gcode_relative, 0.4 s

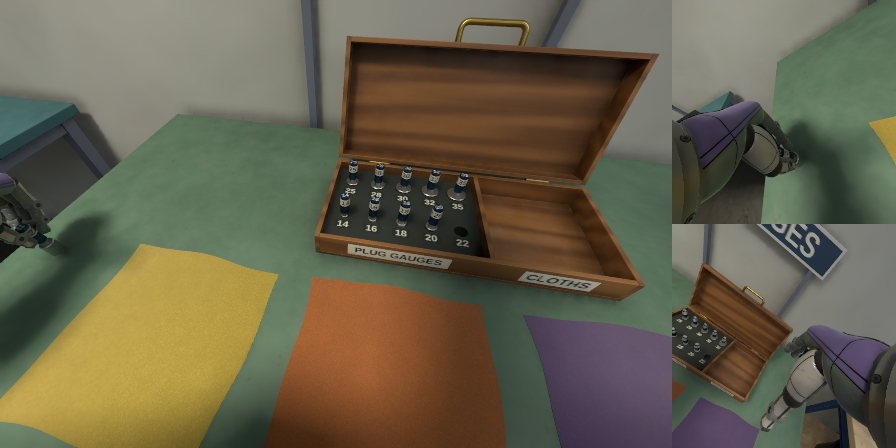R 390 -352 403, 0 0 -100, 100 0 0, 96, tips 15 -12 123, 21 106 124, 4 106 125, -13 107 122. L 385 527 54, 0 0 -100, -96 -29 0, 11, tips 15 -30 125, 21 -56 125, 3 -54 126, -13 -53 122. Base. Head 9 49. Camera 183 12 388, 65 10 -75, 15 -99 0

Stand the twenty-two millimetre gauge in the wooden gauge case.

T2 G91 G1 X0.1 Y0.0 Z-0.4 A0.0 B0.0 C0.0 S0.0
T2 M100 (thumb) 2.2 -15.0 -5.0
T2 M100 (index) 0.0 7.4 -2.6
T2 M100 (middle) 0.7 2.2 -1.7
T2 M100 (ring) 0.0 1.3 0.0
